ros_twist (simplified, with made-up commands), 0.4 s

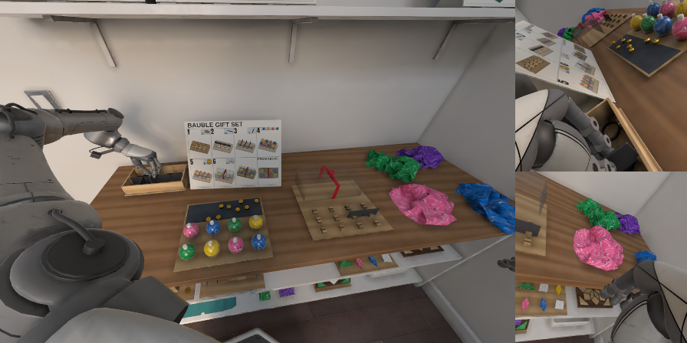R 477 -399 959, 0 0 -100, 100 0 0, 104, tips 9 -10 133, 25 112 135, 6 113 135, -11 113 131. L 430 720 875, 1 -6 -100, -56 83 -6, 0, tips 17 -42 134, 25 -56 136, 7 -56 135, -11 -47 60. Base. Head 27 40. Camera 129 40 1375, 68 35 -64, 46 -89 0

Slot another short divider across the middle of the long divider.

right_twist: {linear: {x: 0.000, y: 0.000, z: 0.000}, angular: {x: 0.00, y: 0.00, z: 0.00}}
right_gripper: {position: 0.104}
right_thumb: {thumb_x: 0.000, thumb_y: 0.000, thumb_z: 0.000}
right_index: {index_x: 0.000, index_y: 0.000, index_z: 0.000}
right_middle: {middle_x: 0.000, middle_y: 0.000, middle_z: 0.000}
right_ring: {ring_x: 0.000, ring_y: 0.000, ring_z: 0.000}
left_twist: {linear: {x: 0.001, y: 0.000, z: -0.066}, angular: {x: 0.01, y: 0.00, z: 0.00}}
left_gripper: {position: 0.000}
left_thumb: {thumb_x: -0.001, thumb_y: 0.000, thumb_z: 0.002}
left_index: {index_x: 0.000, index_y: 0.000, index_z: 0.000}
left_middle: {middle_x: 0.000, middle_y: 0.000, middle_z: 0.000}
left_ring: {ring_x: 0.000, ring_y: 0.000, ring_z: 0.000}
cmd_vel: {linear: {x: 0.000, y: 0.000}, angular: {z: 0.000}}
head: {pan: 0.00, tilt: 0.00}
